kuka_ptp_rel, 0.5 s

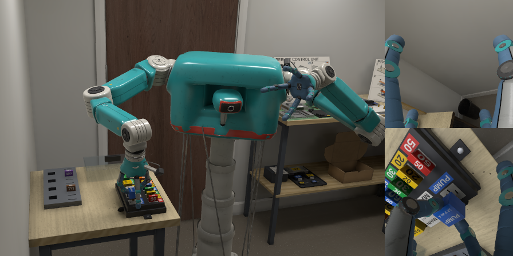R joints 67 43 -63 79 81 -99 110, 495 -247 79, -18 -9 -98, 46 -89 0, 22, tips 0 -18 122, 76 0 122, 0 18 122, -76 0 122. L joints 40 58 -7 139 -131 60 -55, 461 188 419, 82 -57 -11, -57 -82 -5, 126, tips 0 73 123, 73 0 123, 0 -73 123, -73 0 123. Torso joints 492. Base. Camera 1643 71 705, -94 -11 -33, -14 99 5

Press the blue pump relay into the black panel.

R: PTP_REL {A1 -0.25, A2 -0.57, A3 -0.23, A4 -0.68, A5 -0.40, A6 0.45, A7 -0.21}
R: GRIP(6.0)
R: SET_thumb({thumb_x 0.0, thumb_y 15.6, thumb_z -16.6})
R: SET_index({index_x 1.1, index_y 0.0, index_z -1.1})
R: SET_middle({middle_x 0.0, middle_y -17.8, middle_z -24.4})
R: SET_ring({ring_x -1.1, ring_y 0.0, ring_z -0.1})
L: PTP_REL {A1 0.02, A2 -0.02, A3 -0.04, A4 -0.05, A5 -0.01, A6 -0.01, A7 -0.02}
